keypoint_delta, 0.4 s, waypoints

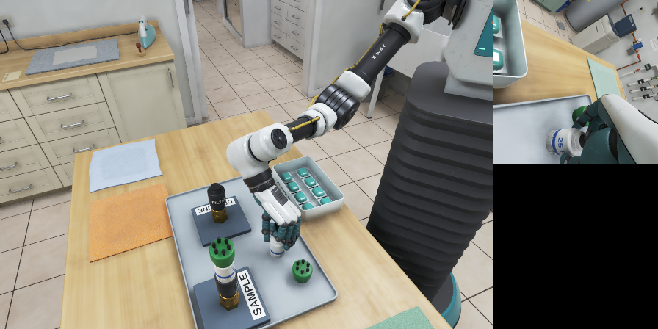R 46 606 450, -17 94 -29, 87 0 -50, 21, tips 15 20 125, 15 70 126, 6 44 74, -10 40 66, -21 39 59. Base. Camera 656, -3 64 77, 100 5 0

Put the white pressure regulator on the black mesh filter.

R500480500515500492485500508t501520496i502482495m500500495r500500495l501500497 B501500500
